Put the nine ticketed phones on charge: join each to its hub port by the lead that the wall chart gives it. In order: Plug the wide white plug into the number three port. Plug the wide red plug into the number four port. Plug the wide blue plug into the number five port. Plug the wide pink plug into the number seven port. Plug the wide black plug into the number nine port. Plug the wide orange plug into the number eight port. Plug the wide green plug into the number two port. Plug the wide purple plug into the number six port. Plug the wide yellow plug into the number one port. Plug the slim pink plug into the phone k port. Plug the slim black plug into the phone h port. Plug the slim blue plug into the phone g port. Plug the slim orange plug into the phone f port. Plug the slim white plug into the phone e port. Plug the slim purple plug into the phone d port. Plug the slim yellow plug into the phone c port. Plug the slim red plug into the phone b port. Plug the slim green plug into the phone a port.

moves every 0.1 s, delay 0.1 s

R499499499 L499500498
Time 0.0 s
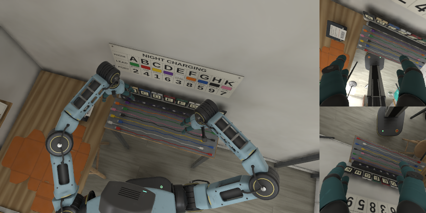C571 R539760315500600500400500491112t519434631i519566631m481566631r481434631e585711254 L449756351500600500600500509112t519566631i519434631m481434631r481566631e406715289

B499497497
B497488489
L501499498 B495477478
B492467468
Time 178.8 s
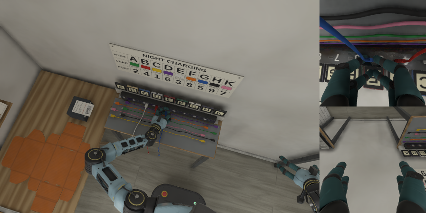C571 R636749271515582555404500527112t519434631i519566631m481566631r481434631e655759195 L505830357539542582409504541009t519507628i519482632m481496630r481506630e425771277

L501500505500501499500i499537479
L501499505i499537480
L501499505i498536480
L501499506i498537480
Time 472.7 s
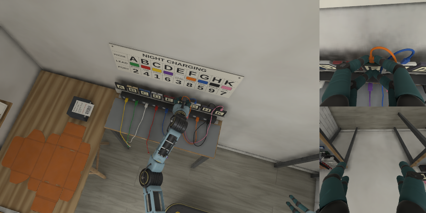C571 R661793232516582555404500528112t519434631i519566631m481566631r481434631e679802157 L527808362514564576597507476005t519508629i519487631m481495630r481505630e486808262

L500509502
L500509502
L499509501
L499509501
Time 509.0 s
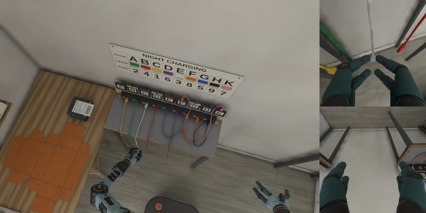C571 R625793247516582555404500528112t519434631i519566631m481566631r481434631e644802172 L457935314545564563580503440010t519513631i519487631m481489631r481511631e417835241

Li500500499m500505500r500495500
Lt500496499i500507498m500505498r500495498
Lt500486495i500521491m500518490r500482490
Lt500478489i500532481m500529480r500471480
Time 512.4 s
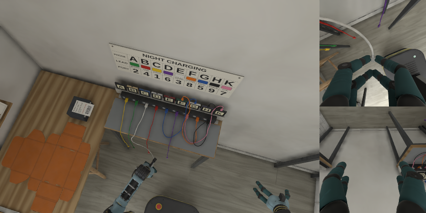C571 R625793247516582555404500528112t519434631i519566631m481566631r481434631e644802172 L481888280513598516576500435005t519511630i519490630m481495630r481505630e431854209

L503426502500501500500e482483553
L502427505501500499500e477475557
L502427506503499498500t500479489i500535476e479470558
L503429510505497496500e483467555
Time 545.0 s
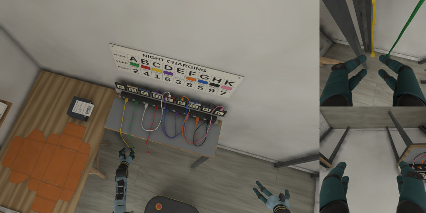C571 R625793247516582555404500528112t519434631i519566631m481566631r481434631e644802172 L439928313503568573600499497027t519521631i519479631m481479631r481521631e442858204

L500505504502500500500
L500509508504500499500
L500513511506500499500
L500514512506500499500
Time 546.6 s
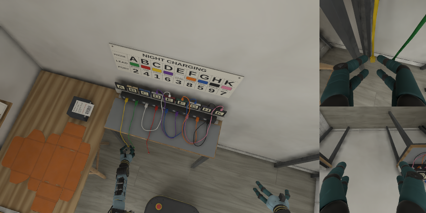C571 R625793247516582555404500528112t519434631i519566631m481566631r481434631e644802172 L439933319504561579600498497018t519516631i519482631m481483631r481517631e439857212

Lt500495500i500504500m500505500r500495500
Lt500495500i500504500m500505500r500495500
Lt500495500i500504500m500505500r500495500
Lt499500500i500499500m500505500r500495500
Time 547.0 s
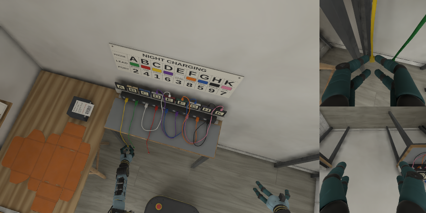C571 R625793247516582555404500528112t519434631i519566631m481566631r481434631e644802172 L439933319504561579600498497010t519511631i519485631m481489631r481511631e439857212

Lt500501500m500505500r500495500
Lm500505500r500495500
Lt500493498i500510497m500507497r500493497
Lt500483492i500524489m500519488r500481488
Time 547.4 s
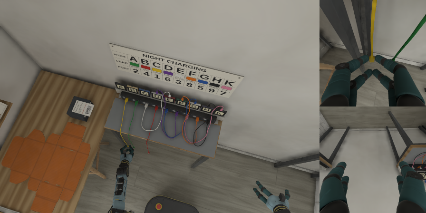C571 R625793247516582555404500528112t519434631i519566631m481566631r481434631e644802172 L439933319504561579600498497011t519512632i519484631m481493631r481507631e439857212

Lt500476487i500535480m500530478r500470478
Lt500475485i500536477m500532476r500468476
Lt500477486m500531477r500469477
hold
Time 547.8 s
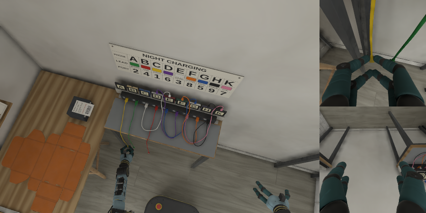C571 R625793247516582555404500528112t519434631i519566631m481566631r481434631e644802172 L439934319504561579600498497005t519508630i519487631m481495630r481505630e439857212

hold
Lt500478487
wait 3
L499500497499501501500
L499499494498503501500
L499497489496507501500
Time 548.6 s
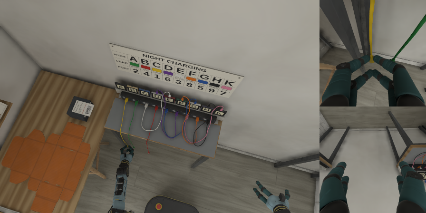C571 R625793247516582555404500528112t519434631i519566631m481566631r481434631e644802172 L439934319504561579600498496005t519508630i519487631m481495630r481505630e439857212

L499496485494511502500
L498495479491515503500
L499494474489517503500
L501492471487519503500
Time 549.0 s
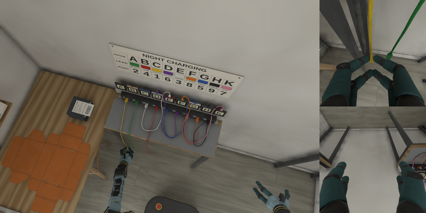C571 R625793247516582555404500528112t519434631i519566631m481566631r481434631e644802172 L439933316509565576599500489005t519508630i519487631m481495630r481505630e432854210

L505490469486519504500
L510487469485519505500
L516484470484518506500e470474502
L522480471483518506500e475477504
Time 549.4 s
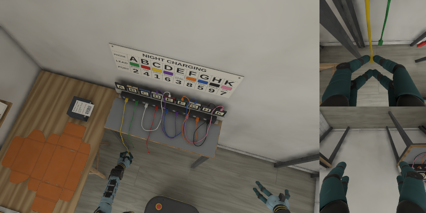C571 R625793247516582555404500528112t519434631i519566631m481566631r481434631e644802172 L440930305520576561595502468005t519508630i519487631m481495630r481505630e419846208

L525476473483517507500t500478488i500536476e479479506
L526469474483515508500e481481508
L525462476483514509500
L523453478484512510500
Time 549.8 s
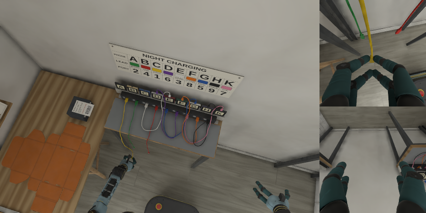C571 R625793247516582555404500528112t519434631i519566631m481566631r481434631e644802172 L447923296523588543587501451005t519508630i519487631m481495630r481505630e412839209

L520445481484511510500
L518438483486510509500
L515433486487509508500
L513431488490507507500
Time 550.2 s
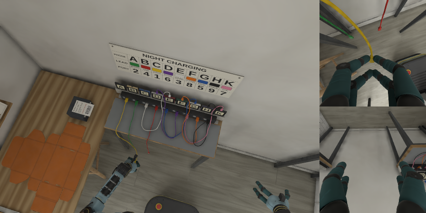C571 R625793247516582555404500528112t519434631i519566631m481566631r481434631e644802172 L454908290517595525580501440005t519508630i519487631m481495630r481505630e406833214

L510429492492506505500
L506429495
L503428498
L502428500499501500500e493481511
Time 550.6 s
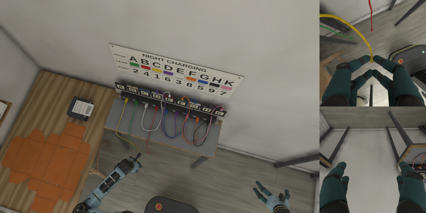C571 R625793247516582555404500528112t519434631i519566631m481566631r481434631e644802172 L457888287513598516576501435005t519508630i519487631m481495630r481505630e402825219

L501428502501500499500e495483512
L502429505502499498500e496486513
L503430508504498497500
L504432514507495495500
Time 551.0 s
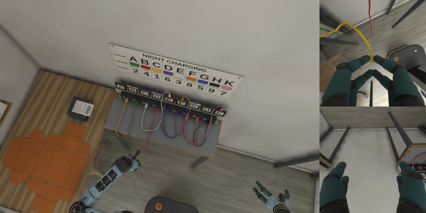C571 R625793247516582555404500528112t519434631i519566631m481566631r481434631e644803172 L458863287513598516576500435005t519508630i519487631m481495630r481505630e400820222

L506433519510493493500
L508435524514490491500
L510436528516489490500
L511438531517488489500
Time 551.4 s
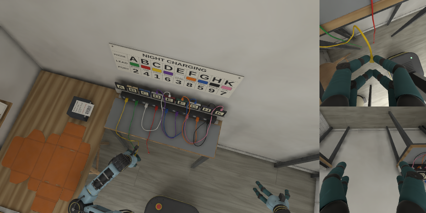C571 R625793247516582555404500528112t519434631i519566631m481566631r481434631e644802172 L460845292517596524579501439005t519508630i519487631m481495630r481505630e400817228

L511439534518487488500e497475516
L510443538519487488500t500479488i500537475e496470514
L510448542520488488500
L510455548521489489500
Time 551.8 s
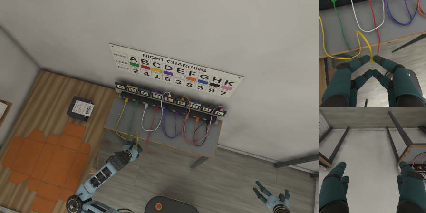C571 R625793247516582555404500528112t519434631i519566631m481566631r481434631e644803172 L463826302523588543587502450005t519508630i519487631m481495630r481505630e400809233

L510461553522489490500
L509466557522489491500
L508469560521490491500e507424506
L507473561519492492500e518424512
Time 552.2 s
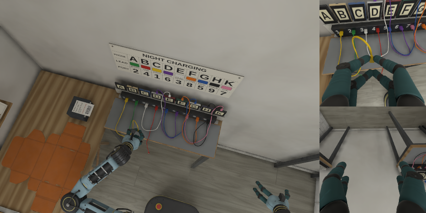C571 R625793247516582555404500528112t519434631i519566631m481566631r481434631e644802172 L467811321525572565593502463005t519508630i519487631m481495630r481505630e398792236

L508478563516494494500e527435521
L509483565511496496500
L509489567
L509493567502499499500
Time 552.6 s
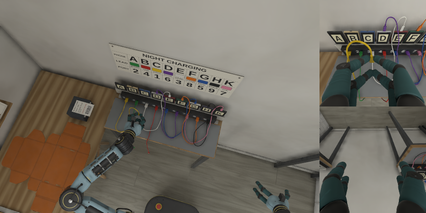C571 R625793247516582555404500528112t519434631i519566631m481566631r481434631e644803172 L469803341522558578596501472005t519508630i519487631m481495630r481505630e405769241

L508496566500500500500
L508498562499500500500
L508500557498500500500
L507501548498500500500
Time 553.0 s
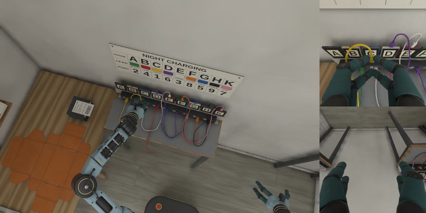C571 R625793247516582555404500528112t519434631i519566631m481566631r481434631e644803172 L471802360522559578596501473005t519508630i519487631m481495630r481505630e420760254

L506502539498500500500
L505502527499500500500
L503502518
L502501510500500500500
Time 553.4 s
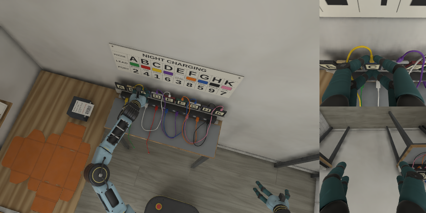C571 R625793248516582555404500528112t519434631i519566631m481566631r481434631e644803172 L474804376521562576596500473005t519508630i519487631m481495630r481505630e431763264

hold
L500499501
hold
hold
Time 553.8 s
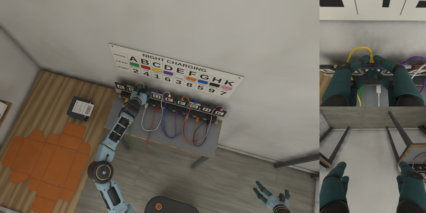C571 R625793247516582555404500528112t519434631i519566631m481566631r481434631e644803172 L474804378522562575596500472005t519508630i519487631m481495630r481505630e433764266

hold
hold
L499499499
Lt500479489i500537474
hold
L499499498
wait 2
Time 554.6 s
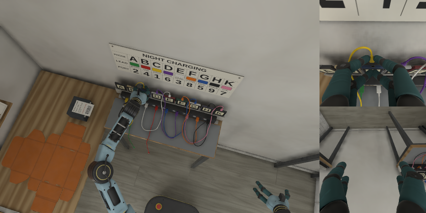C571 R625793247516582555404500528112t519434631i519566631m481566631r481434631e644803172 L474804379521562576596500473005t519508630i519487631m481495630r481505630e433764266

hold
L500500497501500500500
L500502495
L501504494502500501500
L501506494
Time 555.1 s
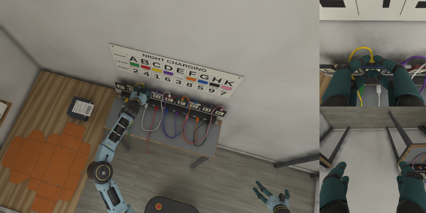C571 R625793247516582555404500528112t519434631i519566631m481566631r481434631e644803172 L474804378521561576596500473005t519509630i519487631m481495630r481505630e433764266

L501506496
L500507497
L500506499
L500507499
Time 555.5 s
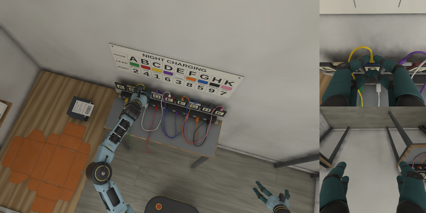C571 R625793247516582555404500528112t519434631i519566631m481566631r481434631e644803172 L475806377521561577596502473005t519509630i519487631m481495630r481505630e432763265

L500507500
L500508500
L500508501
L500509501
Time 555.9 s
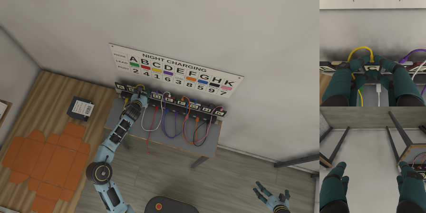C571 R625792247516582555404500528112t519434631i519566631m481566631r481434631e644803172 L475807377521560577596502473005t519509630i519487630m481495630r481505630e432764265

L500509501
L500509501
L499510501
L499510501
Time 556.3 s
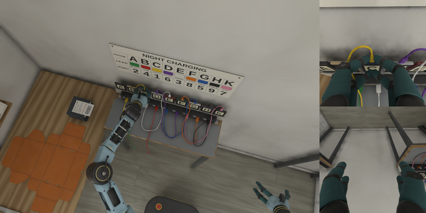C571 R625793247516582555404500528112t519434631i519566631m481566631r481434631e644803172 L475808377521559578596502473005t519509630i519487630m481495630r481505630e432764266

L499510501
hold
hold
hold
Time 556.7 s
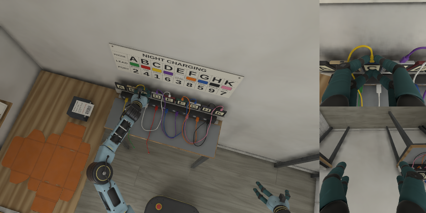C571 R625793247516582555404500528112t519434631i519566631m481566631r481434631e644803172 L475809377521559578596502473005t519509630i519487630m481495630r481505630e432764266

L500505500
L500503499
L499501499
L499500499
